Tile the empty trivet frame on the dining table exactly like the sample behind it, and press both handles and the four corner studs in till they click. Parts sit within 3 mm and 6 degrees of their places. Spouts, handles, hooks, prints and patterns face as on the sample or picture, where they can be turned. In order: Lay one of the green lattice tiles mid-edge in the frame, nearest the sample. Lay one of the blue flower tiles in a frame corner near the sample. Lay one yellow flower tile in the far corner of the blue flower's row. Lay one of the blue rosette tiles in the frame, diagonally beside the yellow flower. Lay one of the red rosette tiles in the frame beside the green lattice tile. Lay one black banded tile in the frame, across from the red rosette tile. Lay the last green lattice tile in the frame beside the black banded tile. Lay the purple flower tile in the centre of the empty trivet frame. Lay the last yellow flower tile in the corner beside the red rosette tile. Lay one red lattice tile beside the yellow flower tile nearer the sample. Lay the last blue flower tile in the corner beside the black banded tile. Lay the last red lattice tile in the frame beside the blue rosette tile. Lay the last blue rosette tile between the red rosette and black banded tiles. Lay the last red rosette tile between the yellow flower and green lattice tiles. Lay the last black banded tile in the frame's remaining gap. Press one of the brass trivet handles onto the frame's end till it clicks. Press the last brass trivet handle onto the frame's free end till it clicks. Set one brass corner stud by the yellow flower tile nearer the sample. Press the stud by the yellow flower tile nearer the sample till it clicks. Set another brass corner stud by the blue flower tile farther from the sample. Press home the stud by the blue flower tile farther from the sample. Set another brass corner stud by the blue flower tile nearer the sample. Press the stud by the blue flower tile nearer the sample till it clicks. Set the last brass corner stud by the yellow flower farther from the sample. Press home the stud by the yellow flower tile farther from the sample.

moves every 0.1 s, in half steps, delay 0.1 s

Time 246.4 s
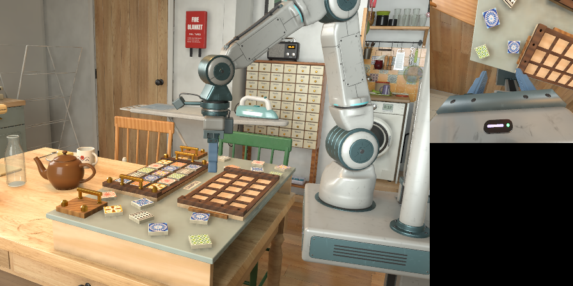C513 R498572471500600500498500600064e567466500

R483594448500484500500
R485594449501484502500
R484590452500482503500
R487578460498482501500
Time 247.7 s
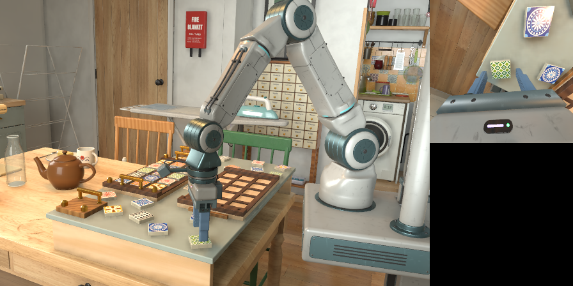C513 R493602455499600500477500597064e543478490

R499526498
R499528498
R500518500
R503508500
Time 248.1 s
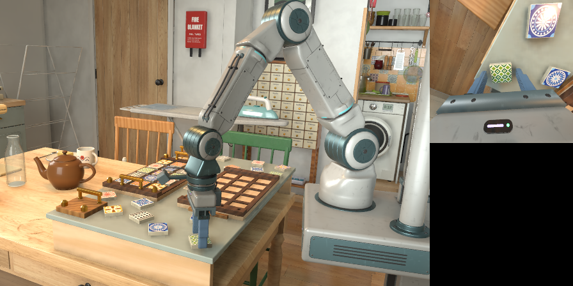C513 R493607455499600500477500597064e540481488

hold
hold
R500500500500500500474
hold
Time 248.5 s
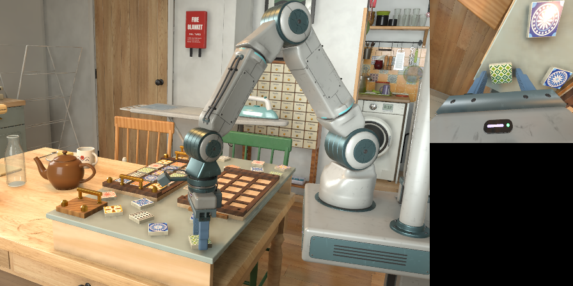C513 R493607455499600500477500597059e540481488

hold
hold
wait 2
R500486500
R501474504500498500500
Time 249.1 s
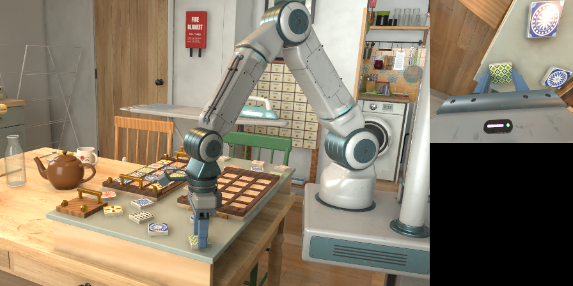C513 R493606455499600500477500597047e540480489

R502470526500490500500
R505476554500480500500
R507480582500476500500
R510482597500474500500
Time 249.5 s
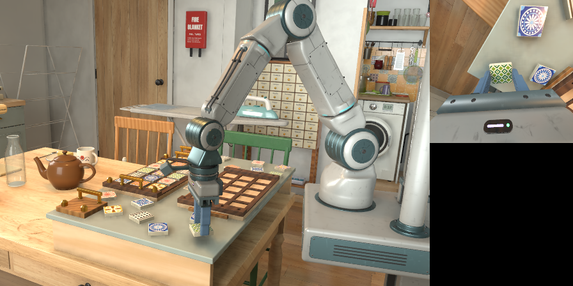C513 R494601465499600500466500594047e545476496

R509484603500472500500
R510488604502472499500
R510490604502472499500
R510490604500472500500
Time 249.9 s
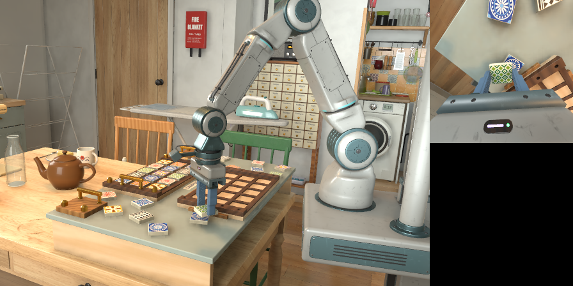C513 R496598487499600500447499585047e550472507

R510492604500472500500
R510494604502472499500
R509496603502472499500
R509498603500472500500
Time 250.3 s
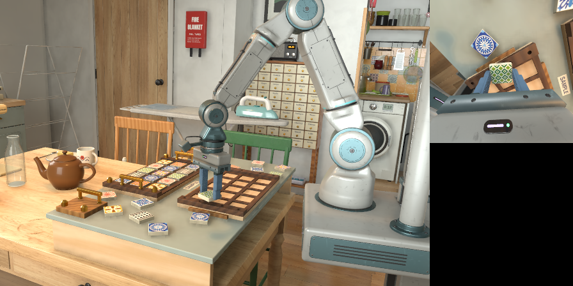C513 R498597509499600500431500572047e555471517

R510500604500472500500
R510502604500472500500
R510504604500472500500
R508506601500472500500
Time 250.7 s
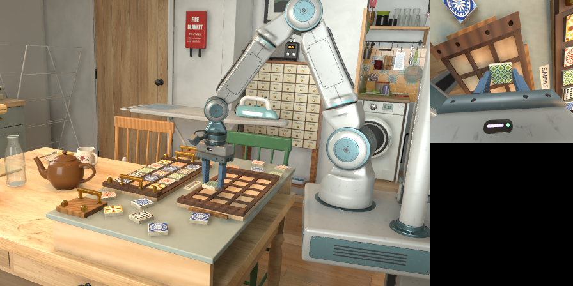C513 R500597531499600499418500557047e558471527

R507508587503472500500
R506510565503476500500
R504508542500482500500
R501506524500490500500
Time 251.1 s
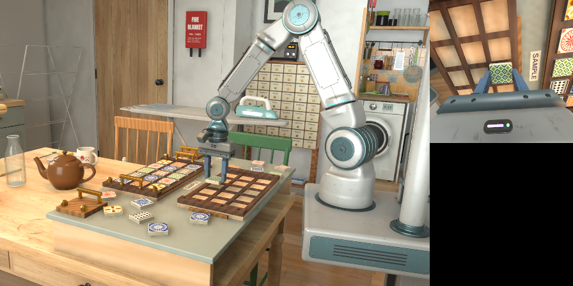C513 R502599546499600500409500542047e558474535

R501502512
R501500502
hold
hold
hold
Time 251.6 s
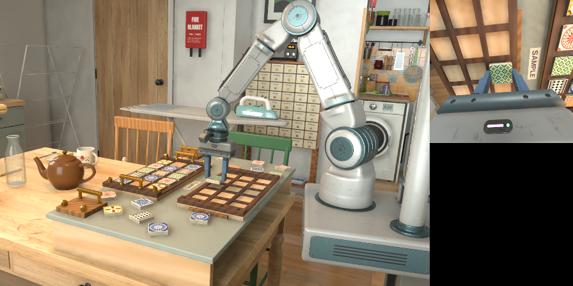C513 R502599548499600500409499541047e558474536

R503506500
R504512502
R503514500
R500514500500498500507
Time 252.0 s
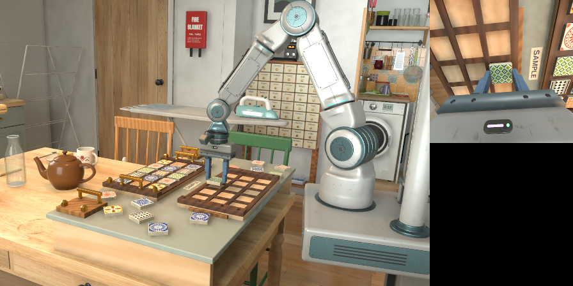C513 R502602548499600500409499541047e557475536

R500512500
R500512500
R500508500
R500504500500500500510
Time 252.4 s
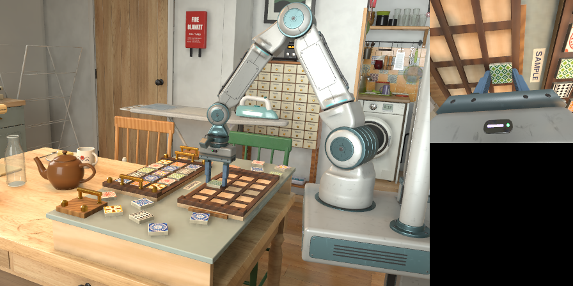C513 R502604548499600500408499540047e556476537

R500500500500502500504
hold
R500500500500500500500
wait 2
R500486500
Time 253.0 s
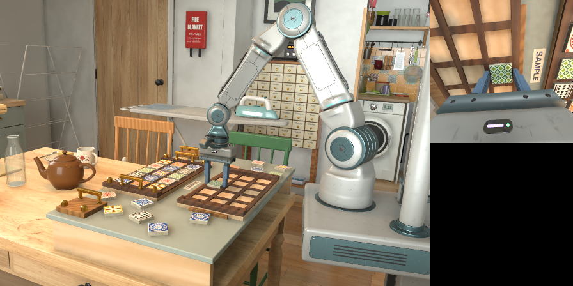C513 R502604548499600500408499540051e556476537

R496474498
R479472486500506500500
R459478468500510500500
R437482452500512500500
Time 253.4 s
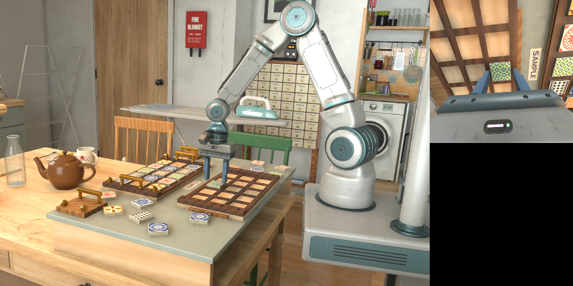C513 R499599546499600500410499543051e556474534

R424486445500514500513
R419490441500514500500
R417494439500514500500
R417494439500514500500
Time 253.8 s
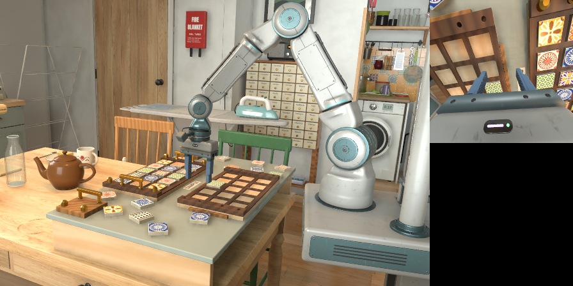C513 R484597534500600500414499551064e546478530

R419494441500516500500
R417496442500516500500
R416496441500514503500
R417496439500514503500
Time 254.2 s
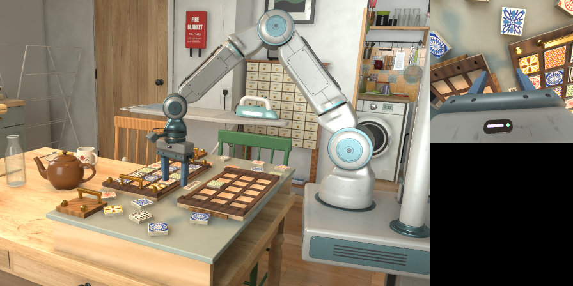C513 R466596521500600500421500561064e535485525

R423500443500514500500
R441518457500514500500
R458534471500512500500
R478532484501508502500
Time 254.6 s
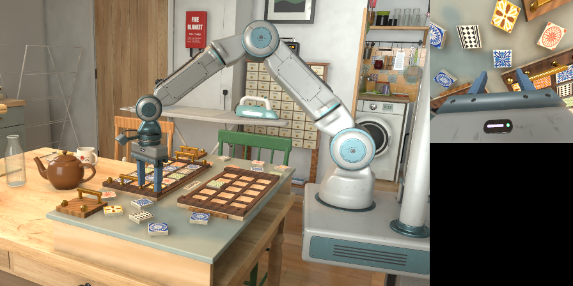C513 R452598510500600500427500569064e525493520

R488520491500504503500
R495508496498502501500
hold
hold
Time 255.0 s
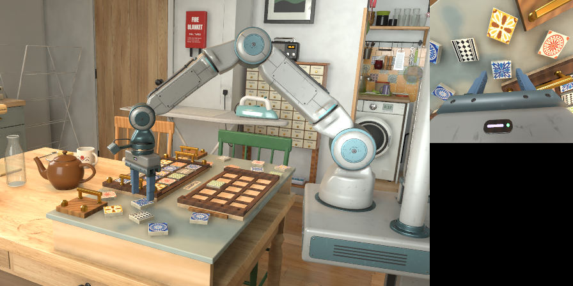C513 R449602509499600500430500571064e523495519

hold
hold
hold
R500514500
R501528502
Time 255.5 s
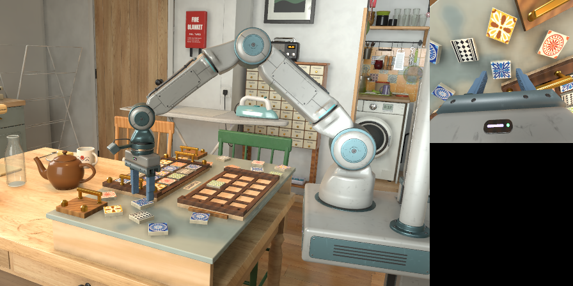C513 R449602509499600500429500571064e523495519

R501528502
R500518500
R502508499
hold
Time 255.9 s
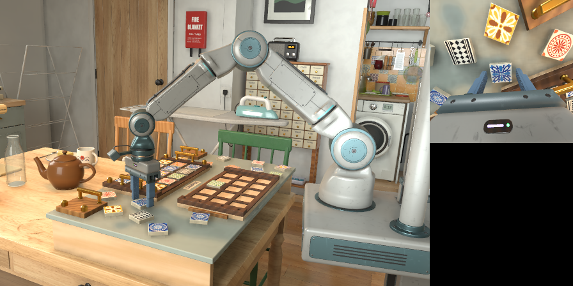C513 R449607509499600500429500571064e521497519

hold
R500500500500500500474
hold
hold
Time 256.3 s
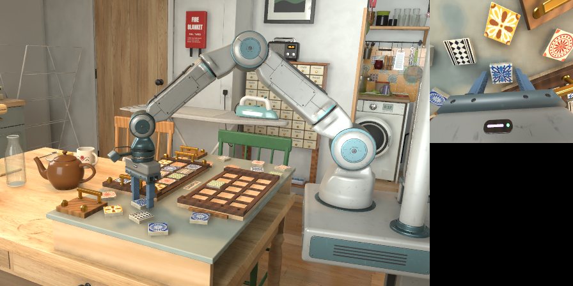C513 R449607509499600500429500571047e521497519

hold
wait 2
R501478502
R501454502
R512442503501492502500
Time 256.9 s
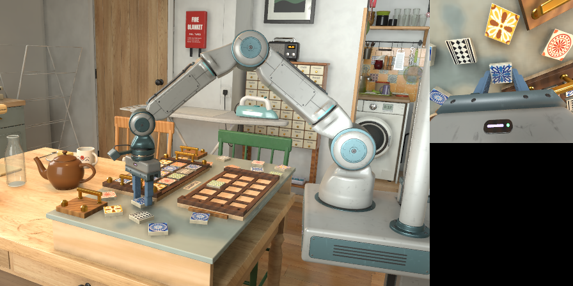C513 R449602509499600500429500571047e523495519

R529446506500486500500
R555464514500482500500
R578484521500480500500
R592500524500480500500
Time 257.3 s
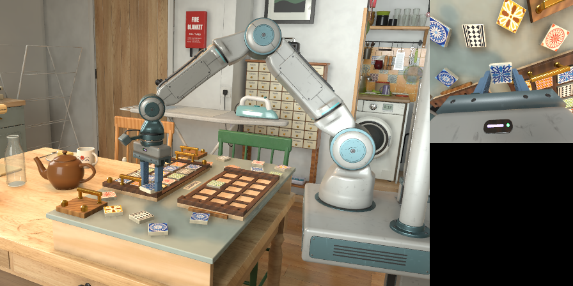C513 R460595512499600500421499562047e533486521

R596508526500480497500
R596512526500480497500
R592512524500480500500
R580510520500480500500
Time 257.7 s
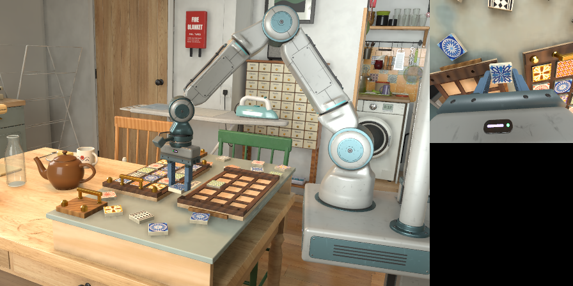C513 R480597517499600500413499549047e544478523

R562508516499482498500
R537510510499488498500
R521510504500494500500
hold
